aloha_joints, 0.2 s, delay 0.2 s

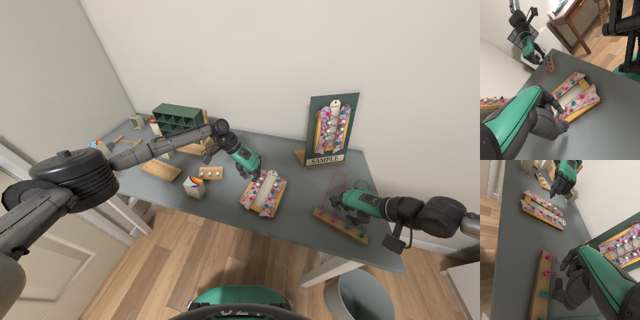R joints 74 102 -104 129 62 -22 2, 350 -327 49, 9 -7 -99, 82 57 4, 7, tips 17 31 107, 18 63 107, 6 43 74, -10 40 66, -21 39 59. L joints 73 20 -83 69 110 -66 -83, 489 -35 57, 8 -10 -99, 47 88 -5, 8, tips 15 -30 125, 15 -63 125, 6 -43 74, -10 -41 65, -22 -40 59. Torso joints 283. Base. Head 0 41. Camera 120 -1 538, 69 0 -72, 0 -100 0
[1.277, 0.351, -1.447, 1.196, 1.919, -1.144, -1.446, 0.09, 0.015, -0.030, 0.125, 0.015, -0.063, 0.125, 0.006, -0.043, 0.074, -0.010, -0.041, 0.065, -0.022, -0.040, 0.059, 1.291, 1.777, -1.814, 2.258, 1.077, -0.385, 0.030, 0.07, 0.017, 0.031, 0.107, 0.018, 0.063, 0.107, 0.006, 0.043, 0.074, -0.010, 0.040, 0.066, -0.021, 0.039, 0.059, 0.283, 0.000, 0.000, 0.000, 0.000, 0.720]

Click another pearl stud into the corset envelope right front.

[1.258, 0.608, -1.381, 1.286, 1.977, -1.178, -1.572, 0.08, 0.016, -0.030, 0.125, 0.015, -0.064, 0.125, 0.006, -0.043, 0.073, -0.010, -0.041, 0.066, -0.021, -0.040, 0.059, 1.291, 1.779, -1.813, 2.259, 1.080, -0.386, 0.027, 0.07, 0.017, 0.031, 0.106, 0.018, 0.063, 0.108, 0.006, 0.043, 0.074, -0.010, 0.040, 0.065, -0.021, 0.039, 0.060, 0.282, 0.000, 0.000, 0.000, -0.001, 0.719]
